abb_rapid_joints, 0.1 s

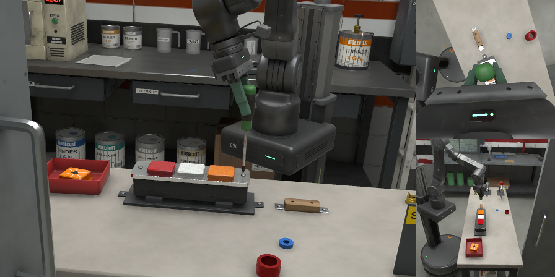R joints -17 23 88 25 71 -99, 462 153 238, -12 38 -92, 95 30 0, 32. Torso joints 527. Base. Camera 1318 695 546, -75 -56 -36, -62 79 5
MoveAbsJ [-16.9,22.7,88.0,24.7,71.2,-98.8], vmax, fine, tool0;
g_MoveTo 32.4;
Set_torso [526.8];
Set_base [0.0,0.0,0.0];

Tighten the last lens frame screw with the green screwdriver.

MoveAbsJ [-18.2,27.1,82.3,21.5,81.4,-119.6], vmax, fine, tool0;
g_MoveTo 23.0;
Set_base [0.0,0.1,0.0];
